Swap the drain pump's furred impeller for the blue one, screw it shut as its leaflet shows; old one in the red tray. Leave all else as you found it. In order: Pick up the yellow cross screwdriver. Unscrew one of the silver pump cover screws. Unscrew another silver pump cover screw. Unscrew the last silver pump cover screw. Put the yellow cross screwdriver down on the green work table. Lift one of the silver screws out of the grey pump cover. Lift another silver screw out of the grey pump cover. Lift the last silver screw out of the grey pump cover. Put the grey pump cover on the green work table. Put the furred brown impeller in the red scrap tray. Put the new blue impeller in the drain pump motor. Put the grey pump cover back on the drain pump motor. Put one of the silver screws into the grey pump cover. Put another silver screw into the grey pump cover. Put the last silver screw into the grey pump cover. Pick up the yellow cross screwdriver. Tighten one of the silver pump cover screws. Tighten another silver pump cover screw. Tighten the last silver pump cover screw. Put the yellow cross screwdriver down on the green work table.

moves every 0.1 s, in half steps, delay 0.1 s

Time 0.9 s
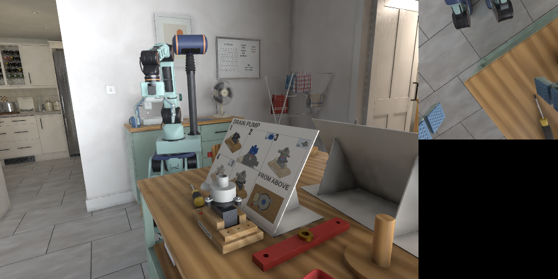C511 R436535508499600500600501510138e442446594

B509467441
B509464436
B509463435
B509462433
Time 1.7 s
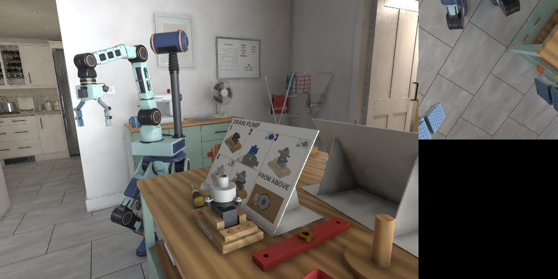C511 R365535511500600500596500472138e403446589

B508467442
B508471448
B507474454
B506478461
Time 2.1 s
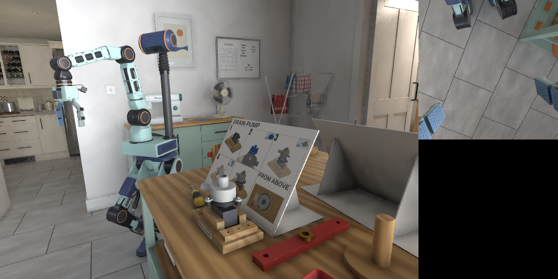C511 R334535521500600500590500456138e385446591

B505482468
B504487476
B503492485
hold
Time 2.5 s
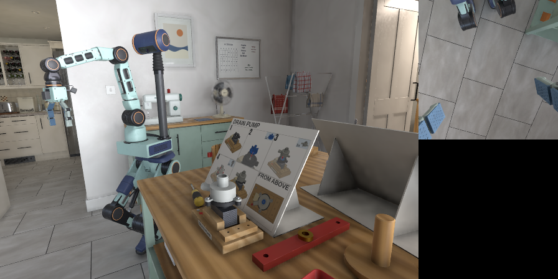C511 R319535528500600500586500449138e374446594

B502498501
B505497506
B511495511
B516492516
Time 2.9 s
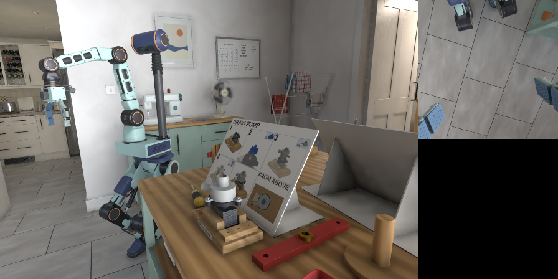C511 R318535527500600500586500449138e373446594

B520490520
B524488524
B529486529
B534484534
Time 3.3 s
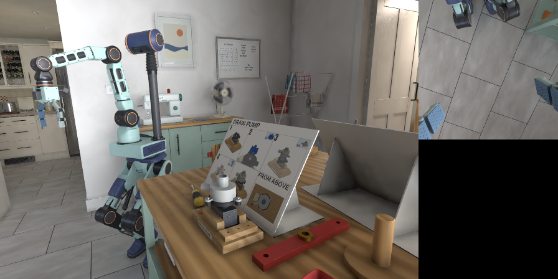C511 R315535517499600500589501455138e366446588

B538483538
B541481542
B545479545
B548478548
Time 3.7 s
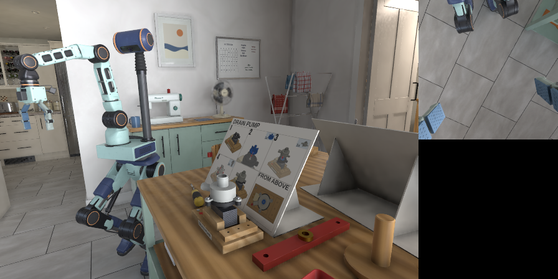C511 R312535499499600500594501466138e355446576

B552477552
B555476555
B558474558
B560473560
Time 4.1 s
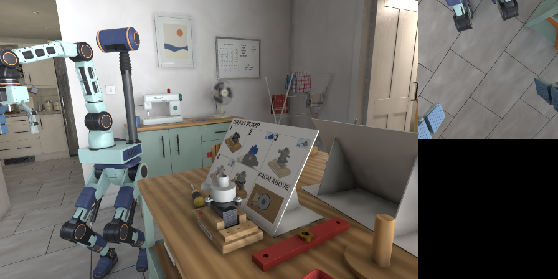C511 R310535473499600500598501481138e341446557

B563473562
B564473563
B565472565
B567471567
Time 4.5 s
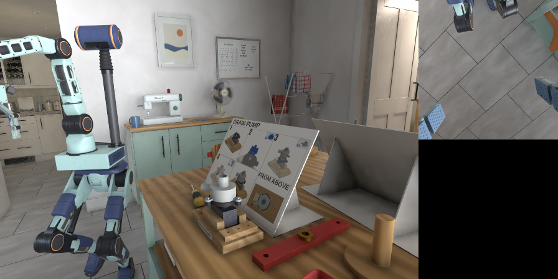C511 R314535443499600500600501500138e328446532

B568470568
B568470568
B569470569
B569471568
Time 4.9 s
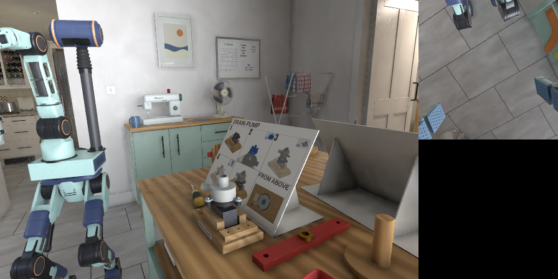C511 R324535413499600500598501520138e320446502

B569471568
B567471567
B567471567
B566471566
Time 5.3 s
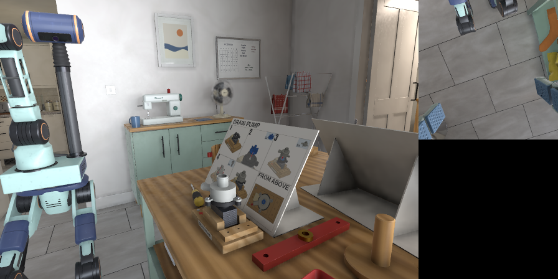C511 R341535385500600500592501540138e318446471

B564472564
B562473562
B560474560
B557475557
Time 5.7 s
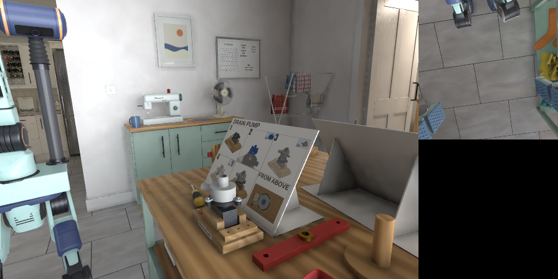C511 R361535362500600500582501557138e323446443

B553476554
B551477551
B548478548
B543480543
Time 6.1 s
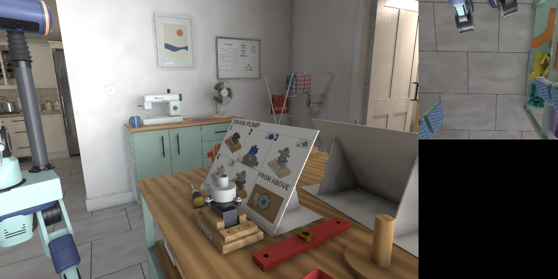C511 R381535346500600500572501569138e330446419

B540481540
B535484535
B531486531
B527487528
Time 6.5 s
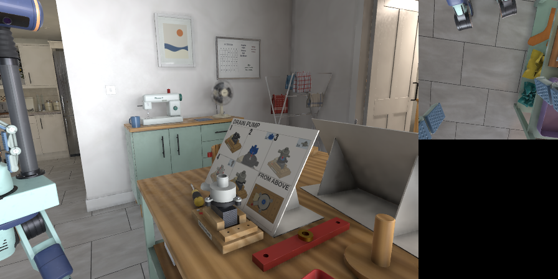C511 R396535337500600500564501577138e339446403

B523489524
B518491519
B513493513
B509495509
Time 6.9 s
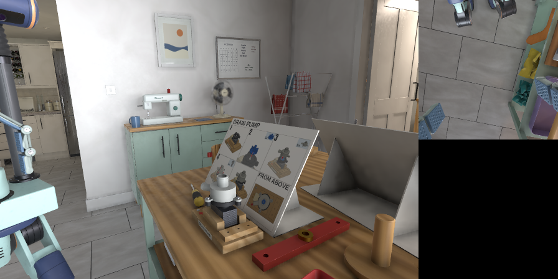C511 R406535333500600500559501581138e344446394

hold
hold
hold
hold
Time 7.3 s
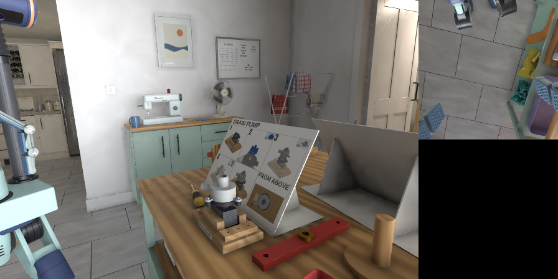C511 R407535332500600500558501582138e346446392

hold
B501500501
B504497507
B509494517
B515490528
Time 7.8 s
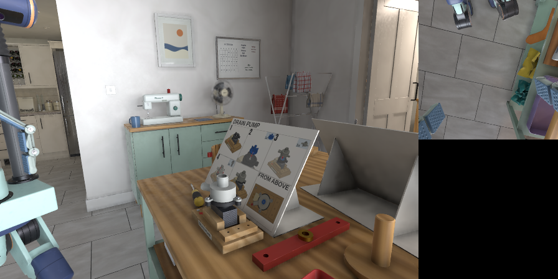C511 R408535332500600499557501582138e346446391

B522486539
B527483548
B532480557
B536478565
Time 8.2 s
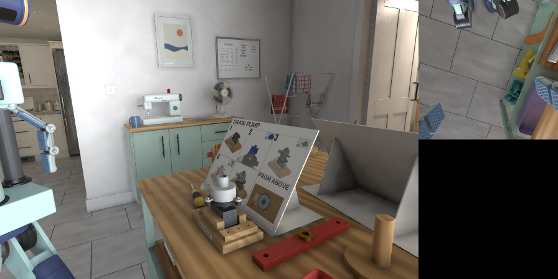C511 R420535332500600499548501588138e351446384

B539477569
B542476573
B544474578
B544474579
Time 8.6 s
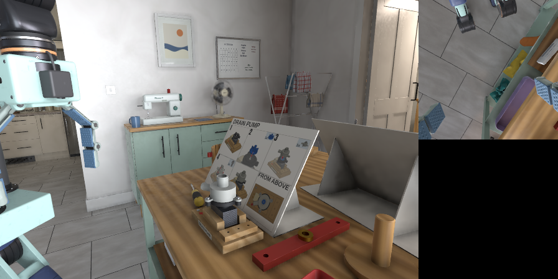C511 R442535335500600499529501596138e364446371

B544474579
B544475578
B543475576
B540477570
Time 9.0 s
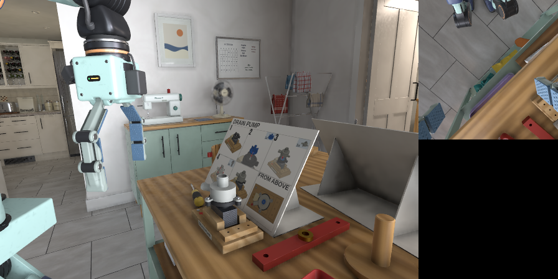C511 R465535343500600499505501600138e381446361

B536479564
B532481558
B527483549
B522486539
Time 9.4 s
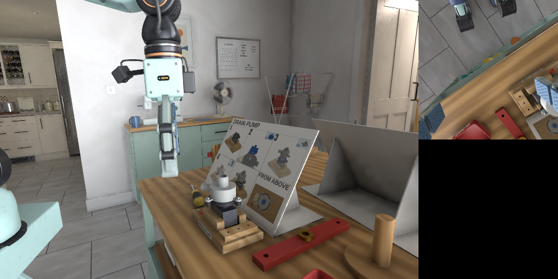C511 R483535355500600499485501599138e397446355

B516489529
B510493519
B504497508
hold
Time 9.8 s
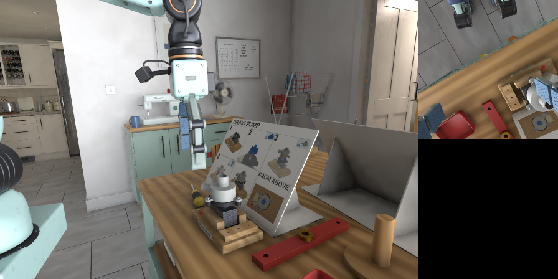C511 R491535361500600499476501597138e405446354

hold
hold
hold
R498510542500526504460
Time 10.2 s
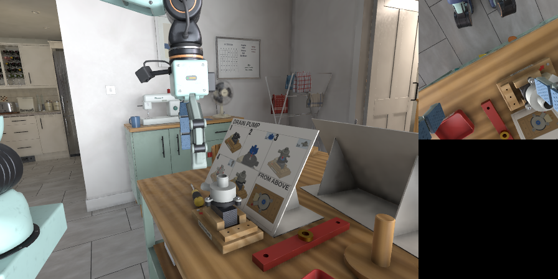C511 R491535362500600500476500597138e405446354

R495520584500552506460
R495526608500562508460
R493526610500566510460
R493526610502568510460
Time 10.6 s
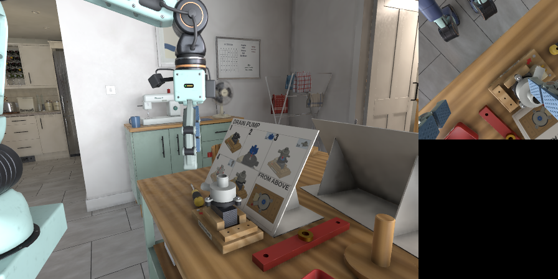C511 R490538376497600500507500600118e410447356

R493526610504568508460
R491526610506568506460
R493528610506568506472
R493526612506570506500
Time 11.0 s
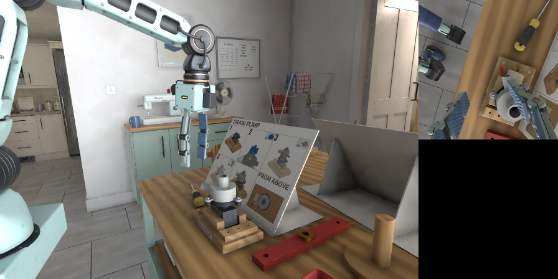C511 R489544400491599505554501584060e418449363

R493528610508570506500
R493534606510566504500
R493548600508562502500
R495570576506548500500
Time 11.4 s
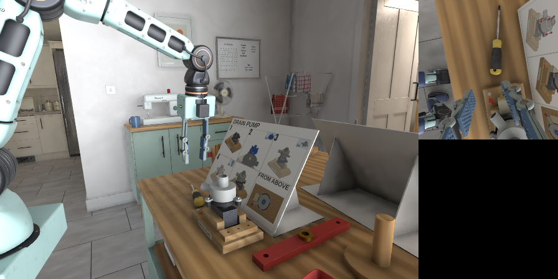C511 R488551424492599514589501546047e423453370

R497592548506532500500
R500602522504516500500
R502598506
R502560498
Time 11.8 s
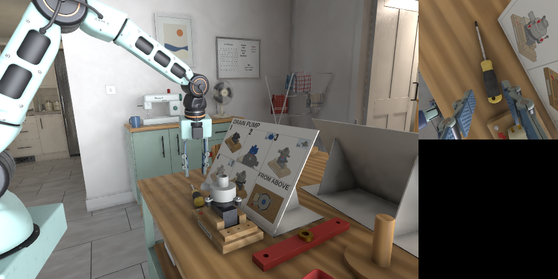C511 R487569436495598518597501522047e429457378

hold
hold
hold
R502524502
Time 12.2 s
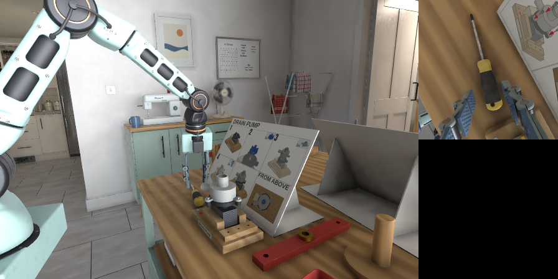C511 R487576436495598519598500522047e431459379

R502546504
R502552504
R502540502
R500534500
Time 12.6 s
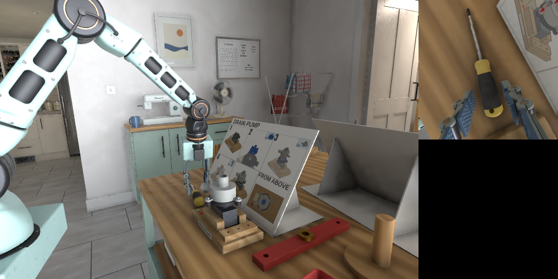C511 R488584436495598519597500522047e434462382

R500532500
R500520500
hold
R500500498
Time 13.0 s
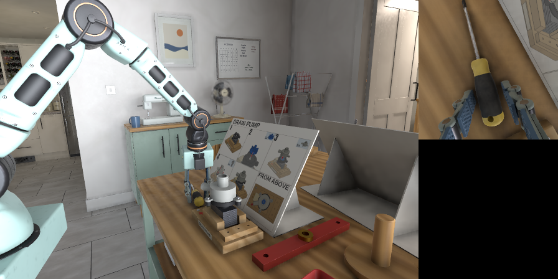C511 R488590436495598519597500522047e437464383

hold
R500500500
hold
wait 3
R498500500500502500460
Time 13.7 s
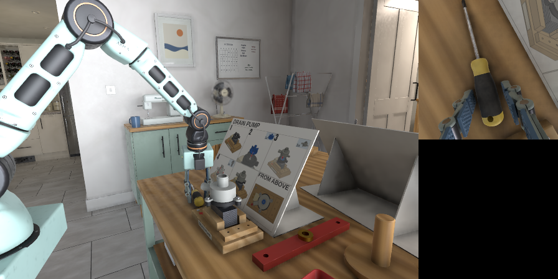C511 R488590436496598519597500522047e437464383

R498500500500502500460
R500500500500500500460
R502500500500500500467
hold
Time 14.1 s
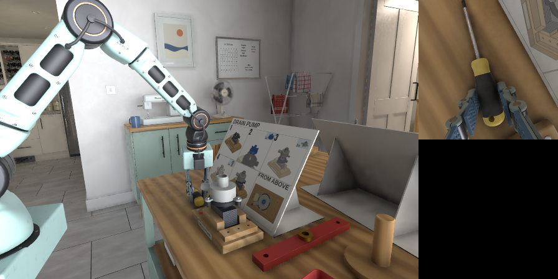C511 R487590436496598519598500522033e437464383

hold
hold
hold
R500464502496500498500
R498430502488498496500
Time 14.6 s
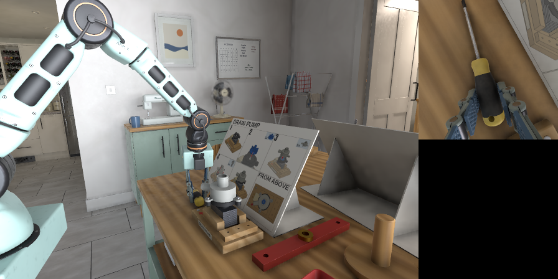C511 R487590436496598519598500522032e437464383

R494410506470494494500
R494412508454492489500
R494420512442488483500
R492432512434484479500
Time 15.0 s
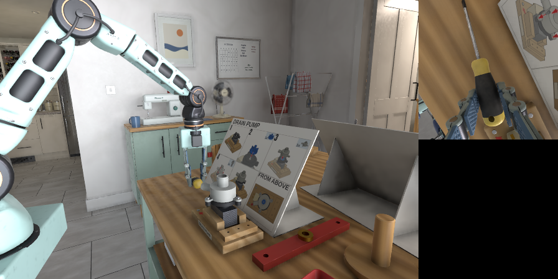C511 R487573437500600499597500525032e428461388

R490446514432484475500
R490452516434484473500
R490452514432482471500
R490456514434484471500
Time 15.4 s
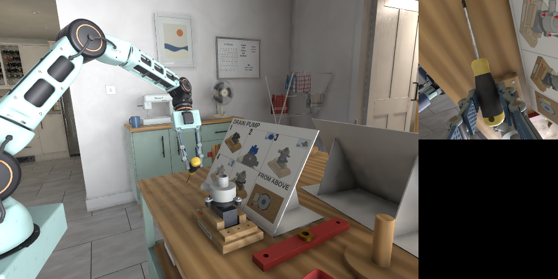C511 R485560440518587454593500536032e421470407

R488458514434484467500
R490462512436482465500
R490472510440482465500
R492486508444484465500
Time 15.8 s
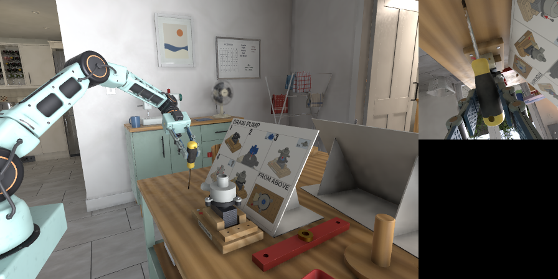C511 R483551443541551425588500548032e413485424

R494510506452486469500
R496530504462488476500
R498532500478492486500e492546522
R500522498
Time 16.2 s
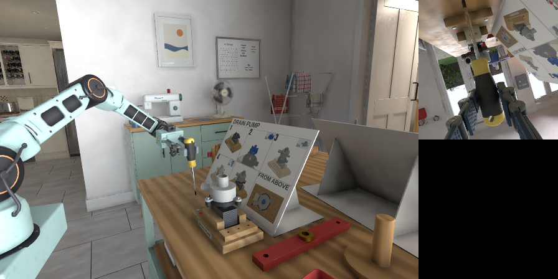C511 R482552444557512418582500557032e405500434

R502516498
R500516500
R500512500
hold
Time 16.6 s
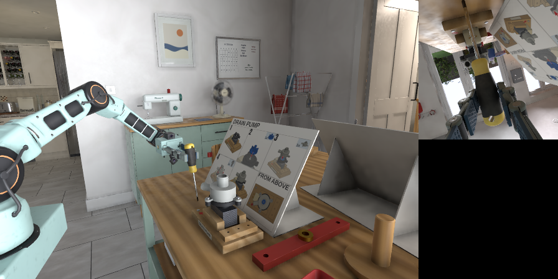C511 R482556444558508419581500558032e406504435

hold
R500502500
R500504502
hold
R500504500500500500500
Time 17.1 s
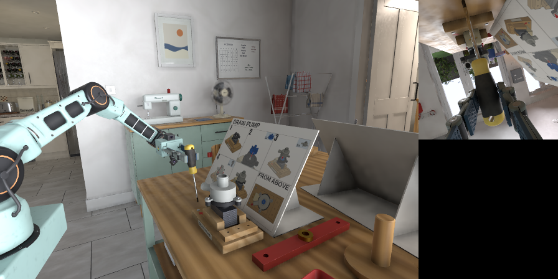C511 R482557444558508419581500558032e406504436

hold
hold
R500504500514500510508
R502504500526500520500
R500504498534500524500
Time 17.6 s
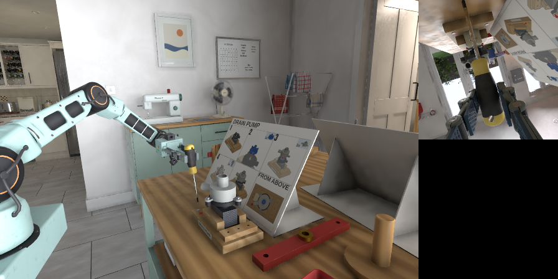C511 R482557444558511419581500558033e406502435

R502504498532500524500
R502504498532500526500
R502506500532500526500
R502506498534500526500
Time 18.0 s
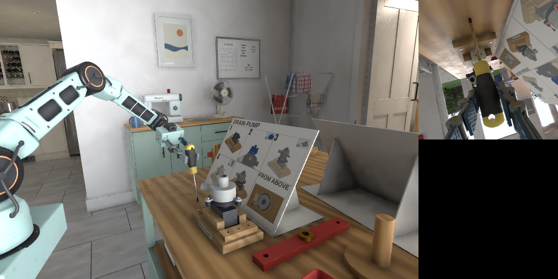C511 R482556444554540426581500559032e408488427

R500506498534502526500
R502506498532502526500
R502506498532500524500
R502506498532500524500
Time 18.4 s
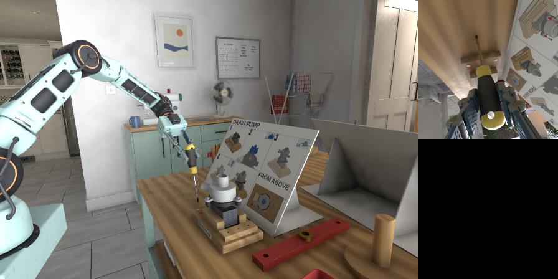C511 R482556444544565438581500558032e412476417

R502506498532500524500
R502508498532500526500
R502508496534500526500
R502508496534500526500
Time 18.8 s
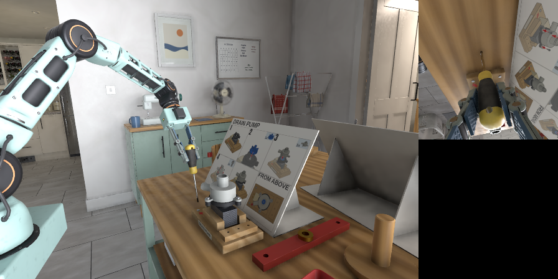C511 R483556443532584456581500558032e416467405

R502508496532500524500
R502508496532500524500
R502508498530500524500
R502508498520500516500
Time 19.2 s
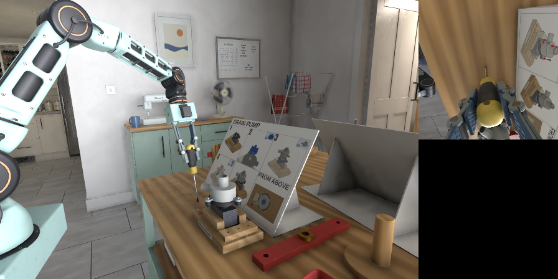C511 R483556443517596478581499558031e419460394

hold
R500508500
hold
R500508498500500502490
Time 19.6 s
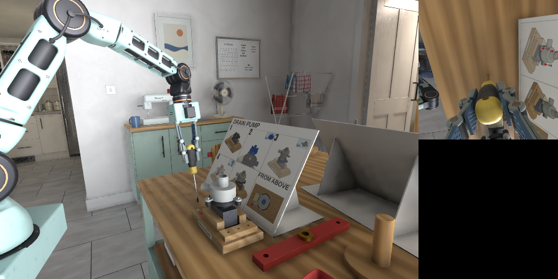C511 R483556443511598486581499558031e421459390

R500508498
hold
hold
hold
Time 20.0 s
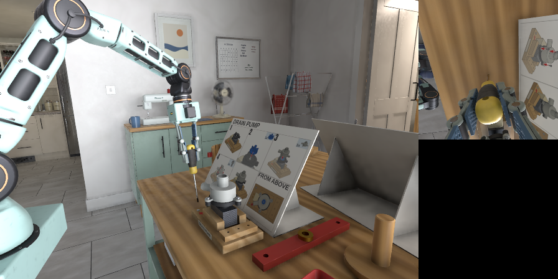C511 R483556443510599486581500558031e421459390

hold
R500504498
R500494498e504486498
R500480498e504472498
R502462498e502462498
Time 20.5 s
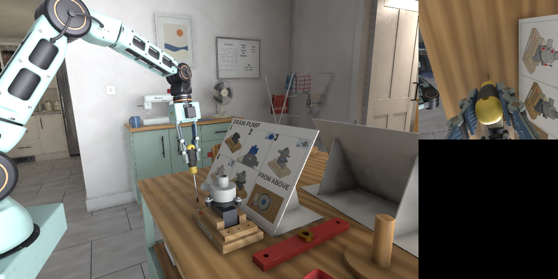C511 R483556443510599486581500558030e421458390

R500450500e498458498
R500446502e498456498
R498454502e498456498
R500458500e500456500
